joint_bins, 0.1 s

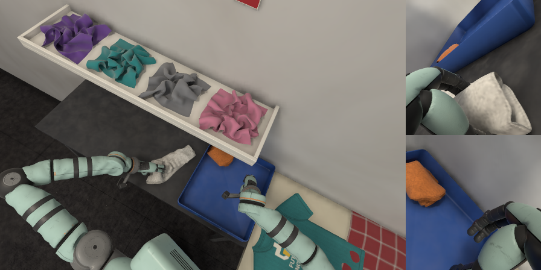R joints 124 67 -81 116 105 -95 108, 561 -113 952, 0 0 -100, 100 0 0, 43, tips 12 11 105, 17 67 105, 3 67 105. L joints 86 108 -81 132 114 -22 -14, 473 244 822, 15 -17 -97, -60 77 -23, 54, tips 13 -7 105, 18 -73 105, 4 -73 105. Torso joints 100. Base. Camera 267 23 1776, 45 11 -89, 46 -88 12

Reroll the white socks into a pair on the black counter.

128 128 128 128 128 128 128 136 128 128 128 128 128 128 128 128 128 127 128 128 128 132 132 121 161 128 124 128 128 130 129 128 129 128 128 128 128 128
